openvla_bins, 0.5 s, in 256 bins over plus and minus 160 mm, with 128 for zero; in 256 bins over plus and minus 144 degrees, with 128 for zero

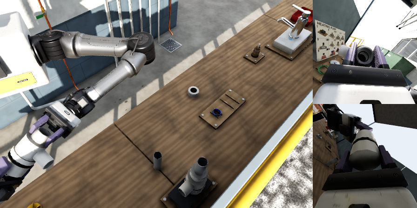R -390 167 643, 67 -74 -3, -26 -20 -94, 67. L -312 82 635, -32 46 -83, -74 -67 -8, 42. Base. Camera 901, 0 -60 -80

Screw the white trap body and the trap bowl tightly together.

128 128 127 164 88 126 156 128 127 128 112 145 129 86 128 128 128
